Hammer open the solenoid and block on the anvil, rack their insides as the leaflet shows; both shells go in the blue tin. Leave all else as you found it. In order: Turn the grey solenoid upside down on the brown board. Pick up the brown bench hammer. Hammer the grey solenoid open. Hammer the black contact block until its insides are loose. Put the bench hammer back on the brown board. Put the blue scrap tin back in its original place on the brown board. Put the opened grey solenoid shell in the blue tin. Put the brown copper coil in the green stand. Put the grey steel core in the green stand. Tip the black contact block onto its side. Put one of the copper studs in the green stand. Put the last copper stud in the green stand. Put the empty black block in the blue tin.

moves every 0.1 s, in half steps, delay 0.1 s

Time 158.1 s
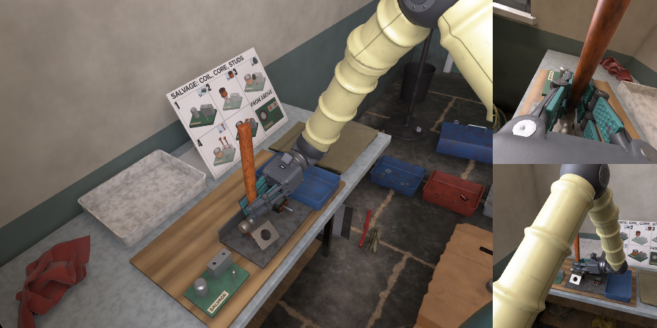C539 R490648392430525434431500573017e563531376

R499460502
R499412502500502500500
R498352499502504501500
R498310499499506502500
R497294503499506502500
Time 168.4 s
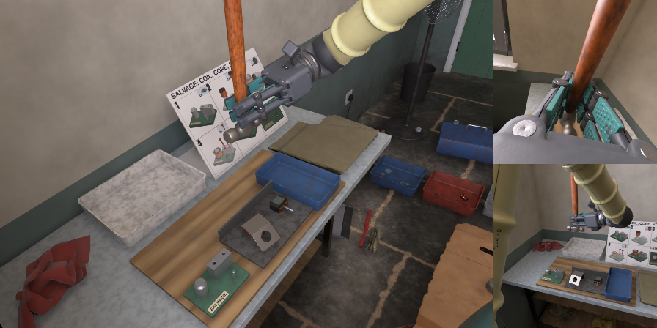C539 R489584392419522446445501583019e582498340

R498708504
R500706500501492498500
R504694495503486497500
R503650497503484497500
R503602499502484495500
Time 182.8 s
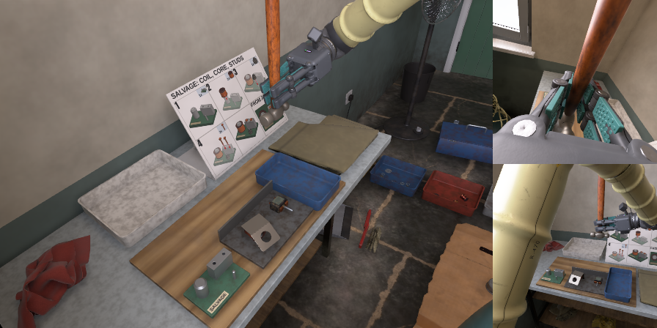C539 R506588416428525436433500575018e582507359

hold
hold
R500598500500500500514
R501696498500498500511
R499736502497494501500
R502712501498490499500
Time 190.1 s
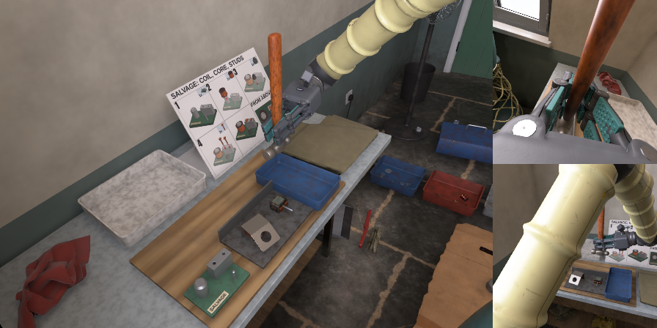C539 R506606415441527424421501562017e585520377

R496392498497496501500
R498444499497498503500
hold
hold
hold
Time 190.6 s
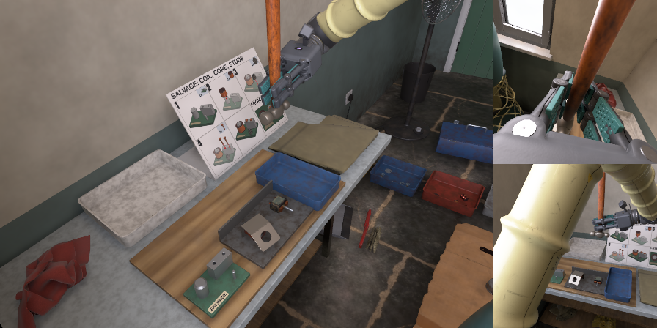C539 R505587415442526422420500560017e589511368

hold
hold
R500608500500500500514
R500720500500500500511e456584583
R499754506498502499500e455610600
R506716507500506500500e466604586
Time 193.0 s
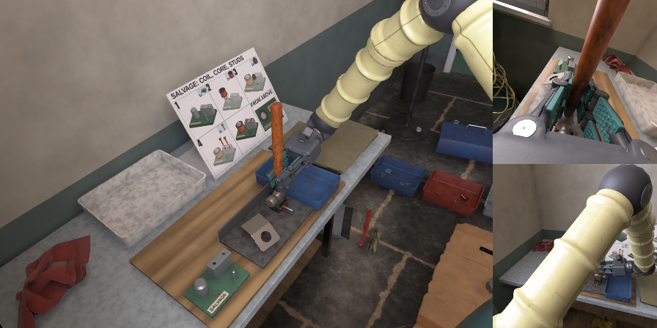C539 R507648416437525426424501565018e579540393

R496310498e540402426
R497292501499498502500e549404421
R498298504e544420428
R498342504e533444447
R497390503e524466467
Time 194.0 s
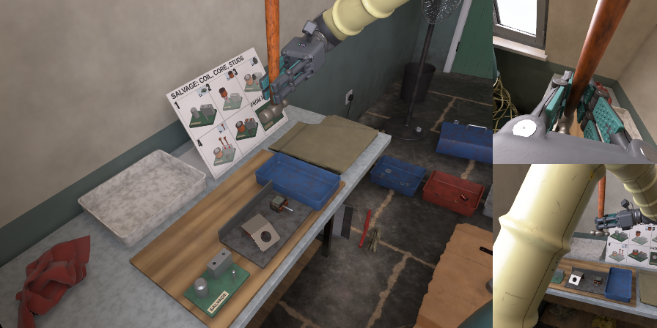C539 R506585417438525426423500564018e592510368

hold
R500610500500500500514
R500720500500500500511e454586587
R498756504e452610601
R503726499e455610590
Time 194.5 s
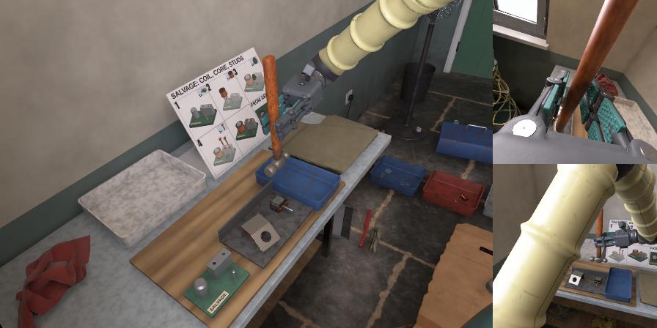C539 R506608416438525426423500564030e587519377

R506672492e463592567
R503620493503502497500e476566544
R501572498
R503528499
R502504496503500499500
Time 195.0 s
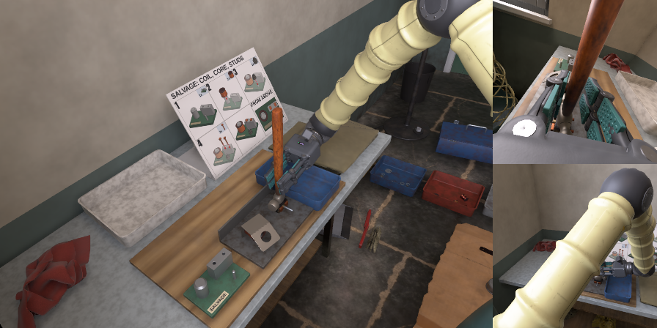C539 R507651416438524426424501565029e579542394

R499498497
hold
R500500500500500500471
R500498500
hold
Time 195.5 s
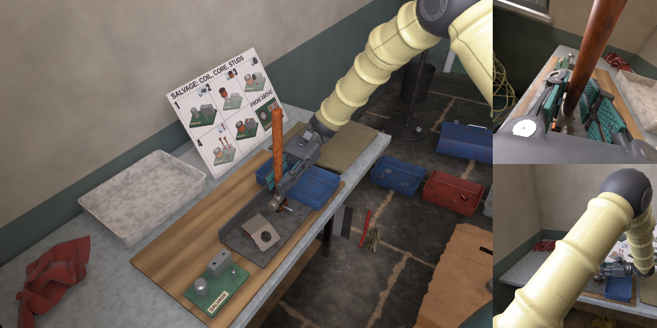C539 R507651416438525426424500565024e578542394

hold
hold
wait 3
R500456500
R500406500500502500500
R500346500500504500500
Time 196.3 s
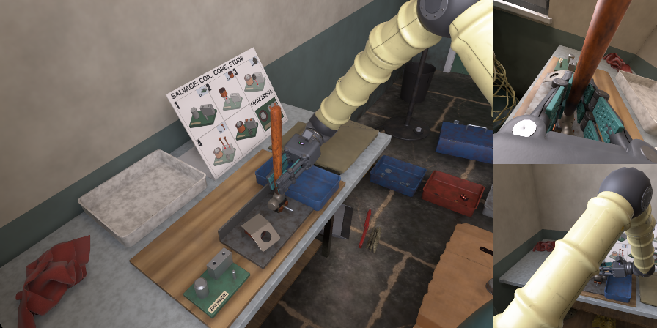C539 R507648416437525426424501565018e579540393

R497308501500506500500e546396422
R496290505500508500500e555396413
R497298503498508504500e550412417
R498340504498506504500e537438438
R498388504e527462460
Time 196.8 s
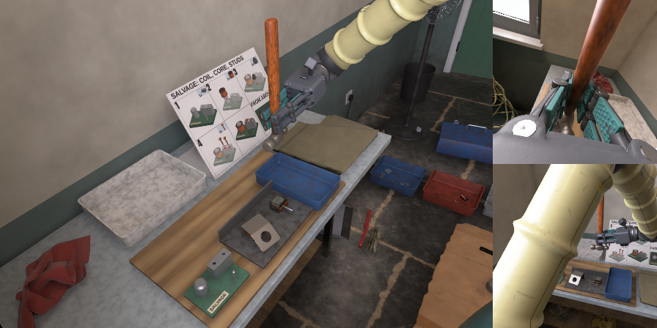C539 R506599417433526430428500569018e590513371

R498442504497502501500
hold
hold
hold
hold
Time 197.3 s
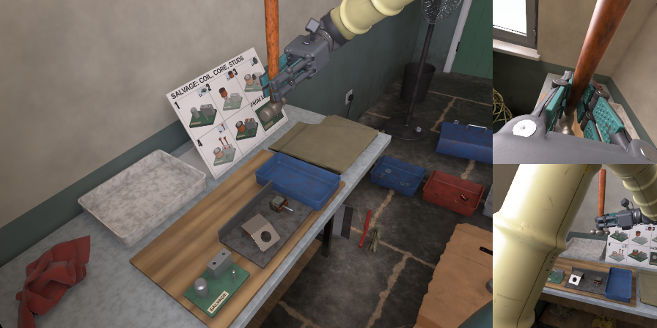C539 R506584417432525431429501571018e593508365

hold
R498606499500500500514
R498712499500500500511
R499752502498498499500e451608608
R503724499500492500500e456614598
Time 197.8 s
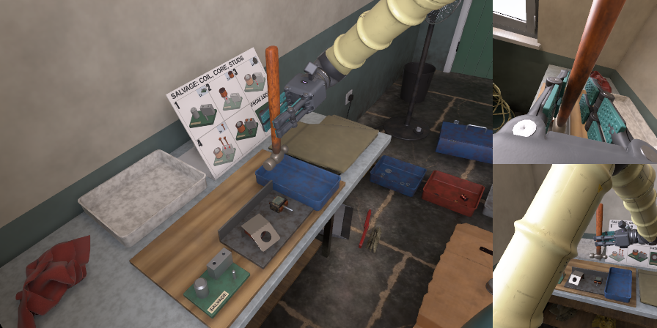C539 R506613417432524431429501570029e588516374

R507684490503490499500e456608579
R502630490503492497500e464580550
R501578494503492497500
R502532496
hold
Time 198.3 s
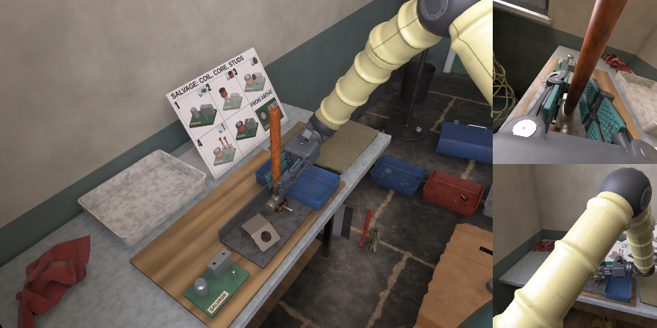C539 R507651416438525426423500564029e578541393

hold
hold
R500500500500500500471
hold
hold
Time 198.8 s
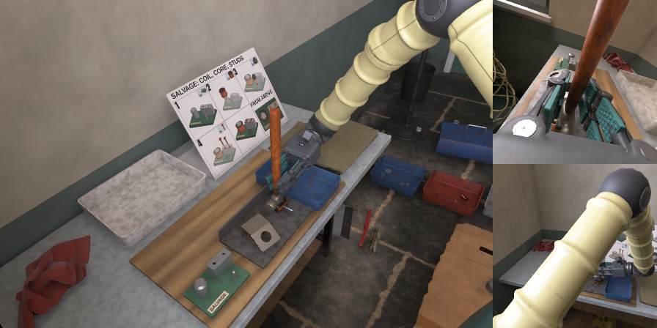C539 R507651416438525426424500564019e578542393

hold
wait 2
R496500500499524502524
R491500500499550502500
R493498501498568504500
R492496503498580505500
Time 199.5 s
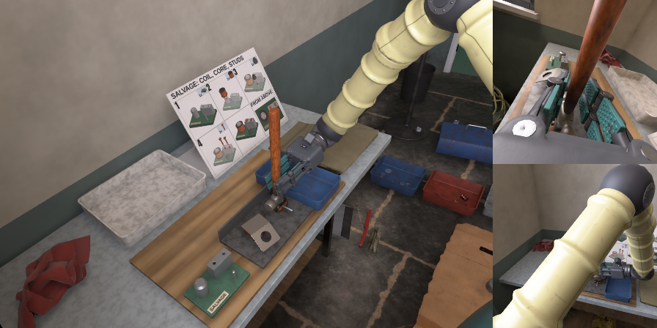C539 R506652416425524438436500577039e582538392

R497498503499578506500
R501500503499572508500
R504502502500568511500e579498520
R506502501501566513500e599524543
R513500501502564514500e569536542
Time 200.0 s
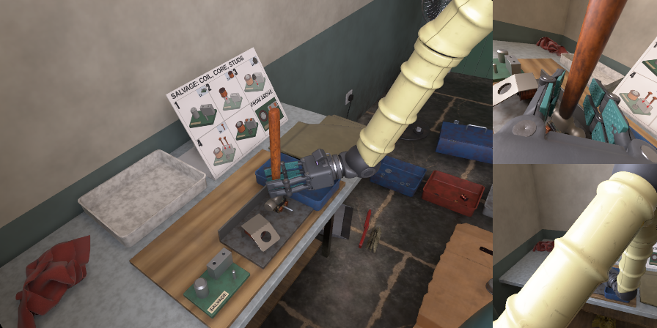C539 R504651417402517494494499600042e600531392

R512502499502560516500
R508504497502558516500
R507506499501546513500
R506506496500524511500
R501504498500510509500
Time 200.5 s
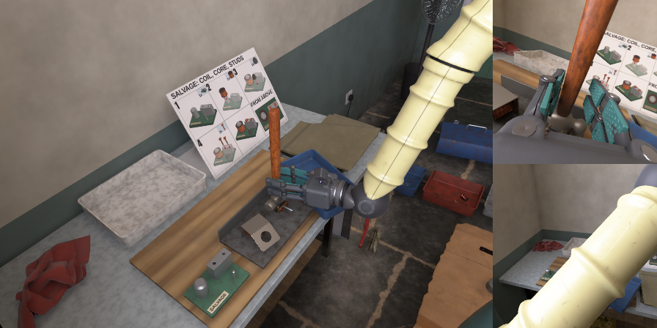C539 R507651418412507548548498588042e604536398

hold
hold
hold
R496504498500502509460
R496504498500502509460
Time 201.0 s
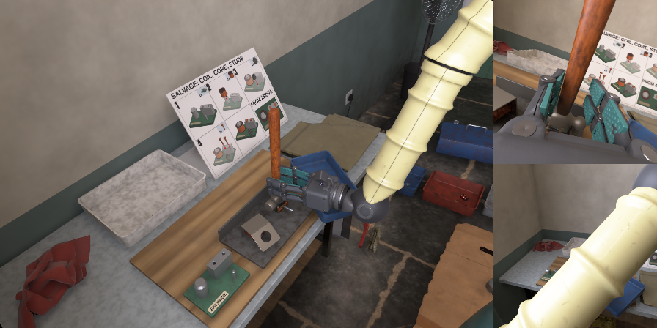C539 R508651418414506550550499586042e603537398

R498504499501504507462
hold
hold
hold
R498494499
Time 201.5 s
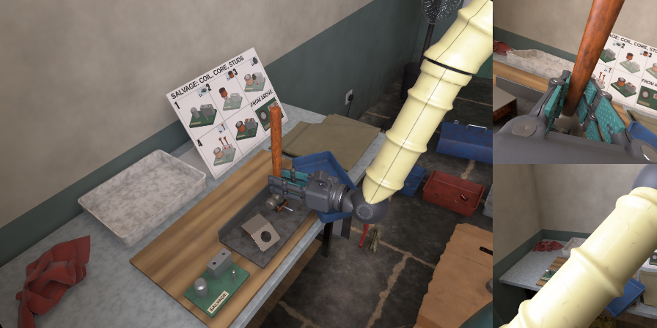C539 R508651418414506551551499586024e603537398

R498484499
R498478499
R498472499
R498452499
R493434497
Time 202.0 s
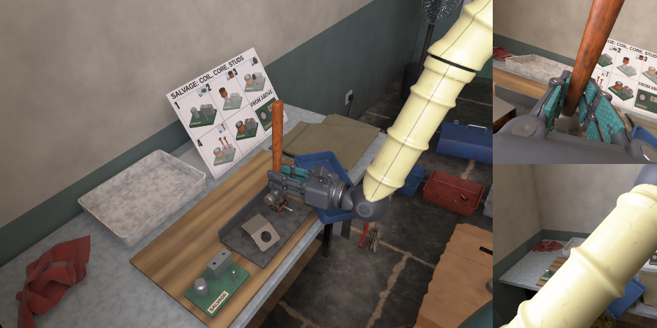C539 R507646417415504552552500585024e605535397

R465430484497510497500
R434438470492524490500
R413460461489532486500
R408478456487534485500
R410490461484536486500
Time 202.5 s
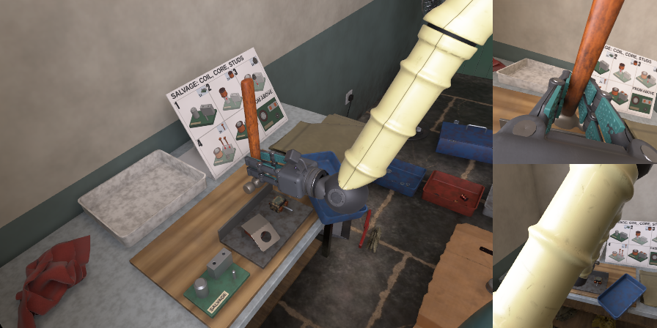C539 R492631411426514566566501575024e595518379

R416496467481536485500
R416500467479536484500e407480410
R423500467478538486500e429502448
R427504472477540488500e449526497
R430510475476542489500e450542519
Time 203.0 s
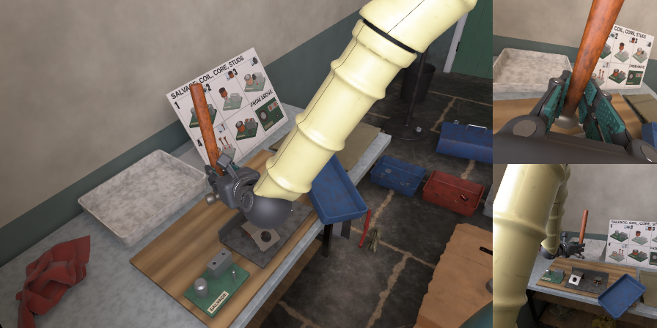C539 R470631402456537582589502546024e568512357

R430520475473546492500e431550508
R434526472474552495500e417554495
R442530472477552496500
R453534477478552499500e429580525
R463538481479552502500e441592544
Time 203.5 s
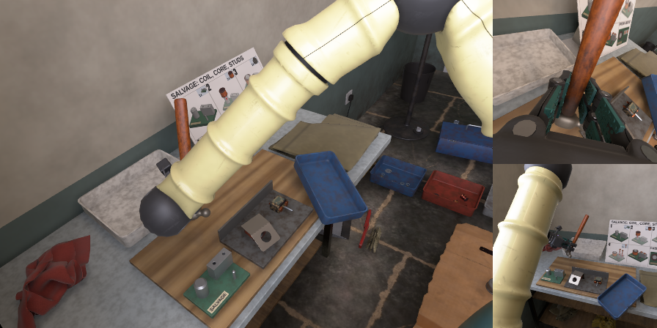C539 R453638395499559581600502500024e549526358

R469546482481552503500e439590529
R476554480486552502500
R485558480488552503500e448586518
R491560485489546506500e468596542
R495562491488538508500e486602560
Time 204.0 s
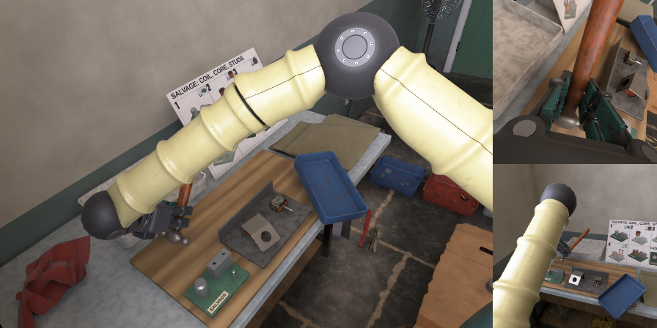C539 R447652390534571562588500452024e533550366

R500554496487526509500e505580557
R503542499484512510500
R505528502480502515500
R506522505472498523500
R506522507466498526500
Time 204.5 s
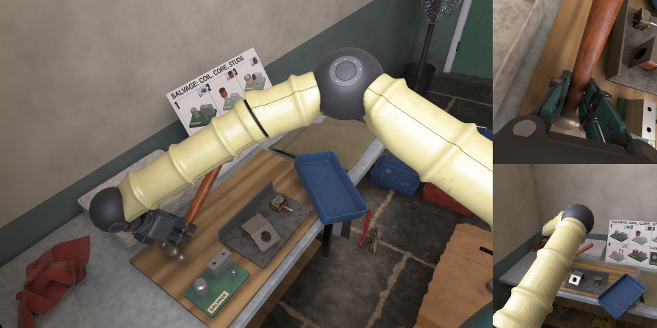C539 R447664390533584543579501438024e535568380

R506522507464500527500
R506520507464500527500
R508520506464500527500e571528563
R506516507466500526500e566526554
R506514507470500522500e562534548
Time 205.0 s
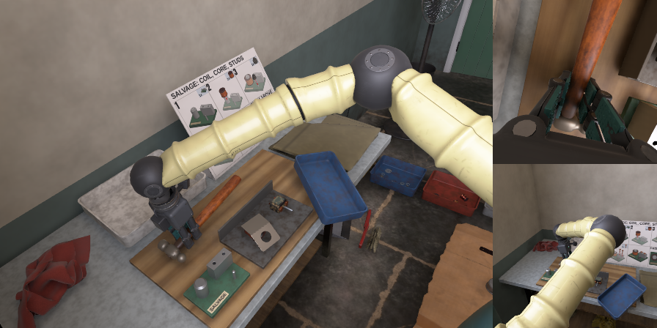C539 R448671392509599512579500438024e555575399

R503508503480500515500
R502502501492500507500
hold
hold
hold
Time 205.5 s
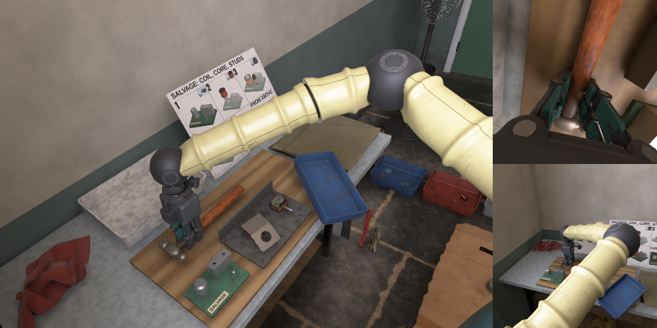C539 R449672392500600501579501438024e564580406

hold
R500502500498500499517
hold
hold
hold
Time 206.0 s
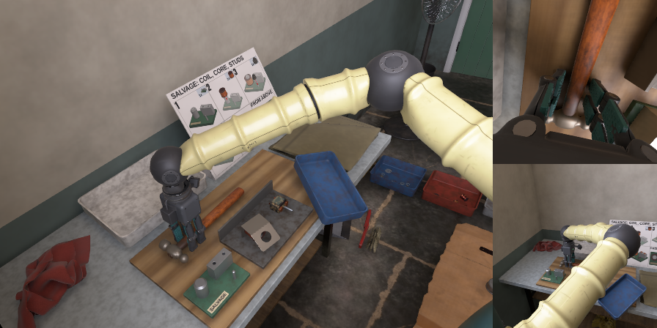C539 R449673393500600500579500438041e564581406

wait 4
R501500498
hold
hold
R500496500
R500474500
R500448500
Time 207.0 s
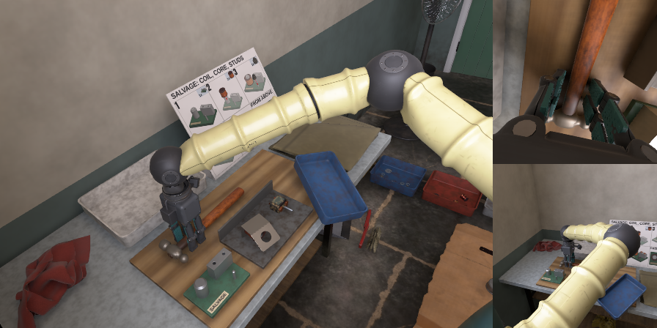C539 R449672392500600500579500438041e564581406

R503418499
R511400505500496500500
R541402521501486498500
R573422537501476498500
R594440549500468500500
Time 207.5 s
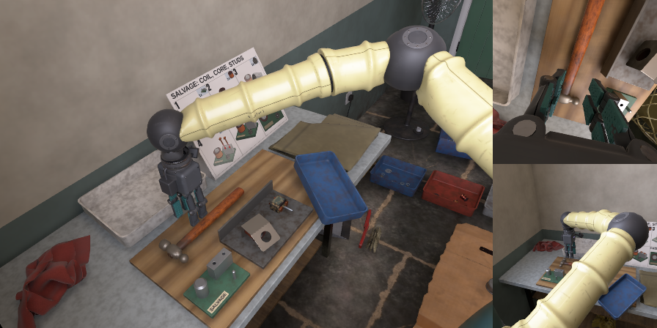C539 R455649395500600500583500444041e571570406

R605452554500464500500
R607460555499464497500
R606464557499466497500
R605474563501466498500
R607482568501464498500
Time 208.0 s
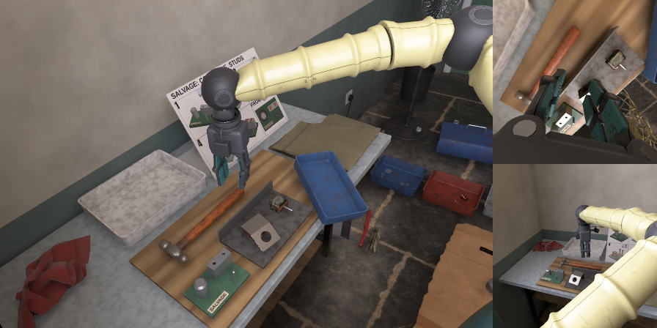C539 R483636410499600501597501474041e600565413

R606490572499466497500
R605496574499466497500
R602500575499466497500
R602502575500468500500
R597502572501470498500
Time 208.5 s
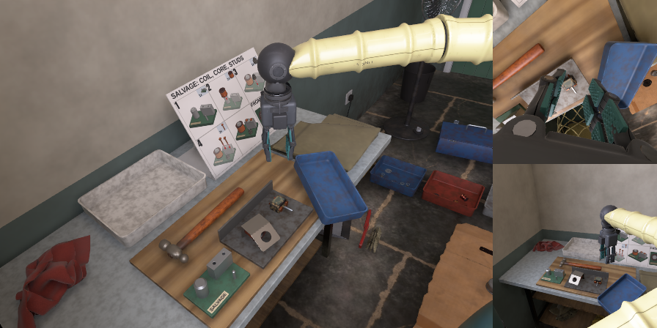C539 R512634430499600500600501506041e629569416

R589502566501472498500
R568500553501478498500
R550500536501484498500
R525500518
hold
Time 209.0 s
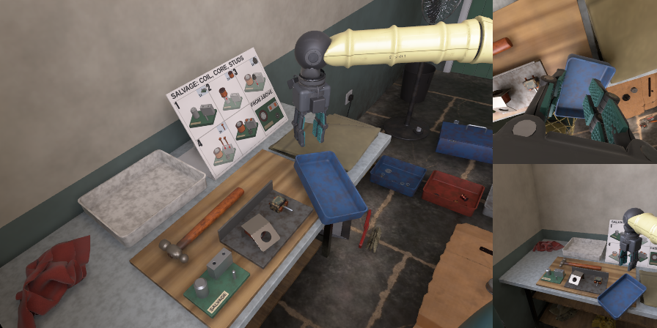C539 R531634444499600500596501526041e648574415

hold
hold
R517512492503500503490
R538528484506498507500
R563542476509498513500
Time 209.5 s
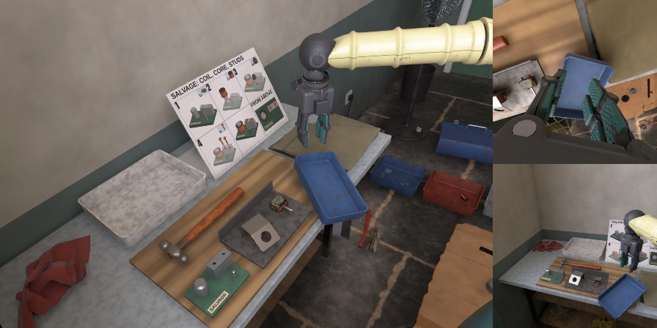C539 R534637443498600502596501527032e651574415

R579554470512498517500
R588560465513500519500e630552464
R589564463513500519500e629560457
R570566472511498514500
R545566483508498510500
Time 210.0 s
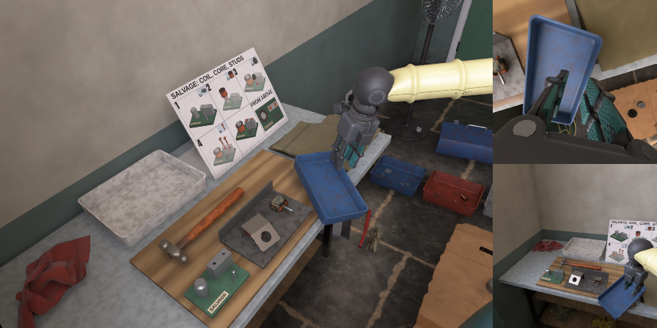C539 R556652435482597514595513529031e681586407

R518556495
R501544503
R493538506500500500500
R491534505
R495518502
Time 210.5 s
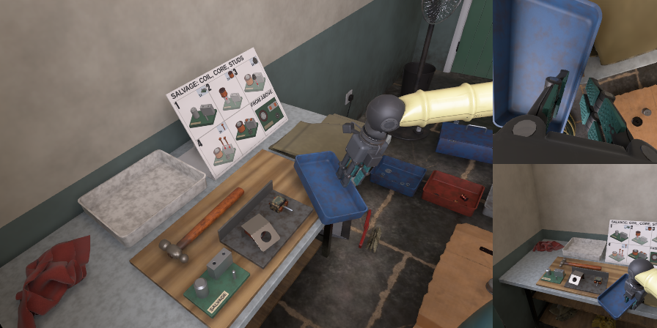C539 R559665435479596517594515530031e689593404

hold
hold
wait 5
R497500501500500500469
hold
hold
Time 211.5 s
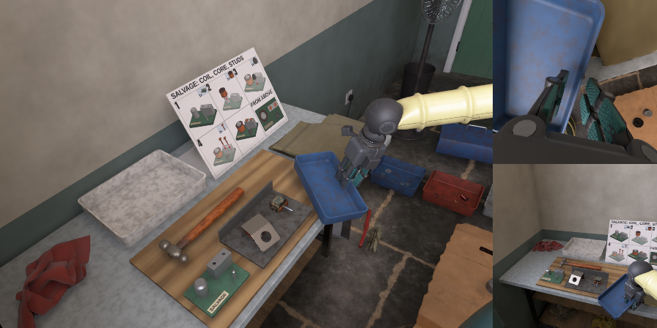C539 R558668435479596517594515530031e688594405

hold
hold
hold
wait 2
R495484506491500491500
R488470517483500484500
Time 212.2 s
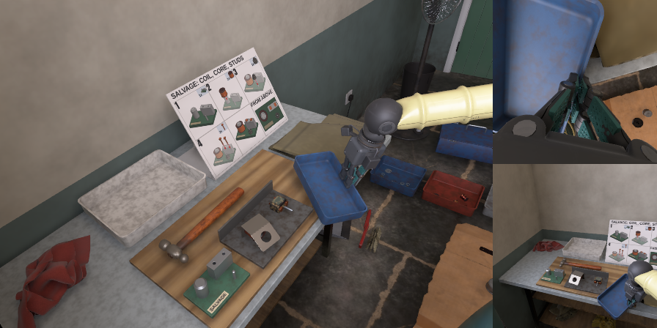C539 R558668435480597516594515530003e688594405

R474464528480494480500
R465462533482484481500e424478532
R455474537488472488500e430492530
R447490540495462496500
R444498541500456500500
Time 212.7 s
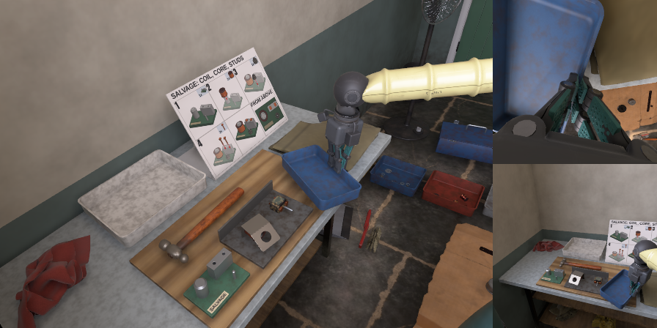C539 R550660444494600499590506544003e671588412

R443498538502456501500
R442500535501458503500
R444504532501460503500
R457516522502468501500
R475524513502482501500
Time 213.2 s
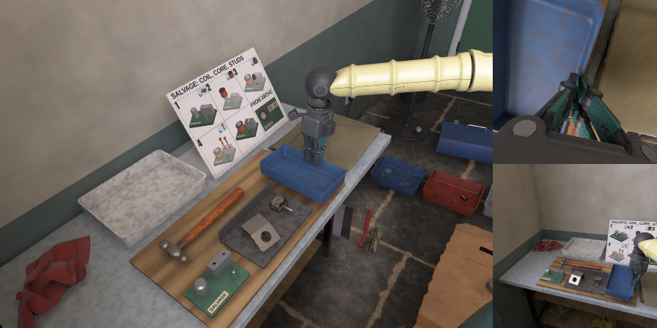C539 R535661454495600497565506576003e653590418

R489516506501492503500
R497504501
R501498498
hold
hold
hold
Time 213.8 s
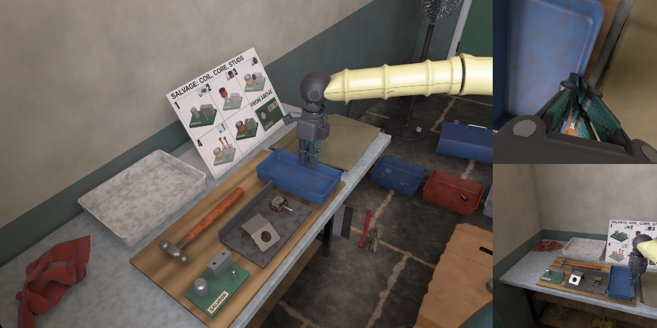C539 R532665455494600497560506580003e649591420

R499504497
R499512497
R497518497
R497516497497500501500
R499508497
hold
